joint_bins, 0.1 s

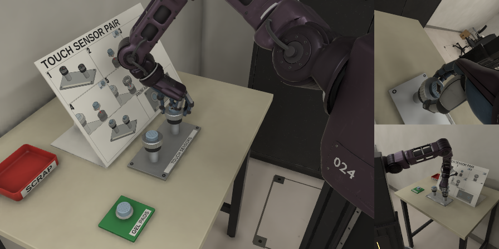R joints 25 110 -79 96 -61 75 9, 105 -508 81, 0 0 -100, -81 58 0, 44, tips 13 11 104, 20 67 105, 4 68 105, -9 36 47, -18 35 43. Torso joints 671. Base. Camera 497 113 630, -44 -63 -63, -82 57 0

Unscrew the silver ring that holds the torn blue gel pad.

111 133 139 147 101 117 116 90 128 128 128 128 128 128 128 128 128 128 128 128 128 128 128 128 128 128 128
